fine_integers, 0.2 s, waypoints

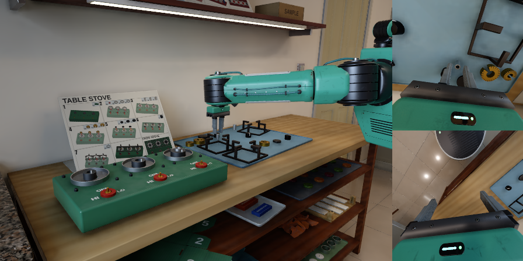R 341 -198 295, 0 0 -100, 28 96 0, 110. L 669 394 48, 0 0 -100, -32 95 1, 28. Base. Camera -522 961 381, 91 -35 -24, -36 -93 0
34124,-19824,29518,-4483,-31076,63,11000,66921,39408,4847,5130,-30983,-78,2799,0,0,0

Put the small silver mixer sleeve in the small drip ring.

34123,-19811,29524,-4482,-31077,58,11000,67021,39444,4027,5127,-30994,-75,2799,5,-5,-4
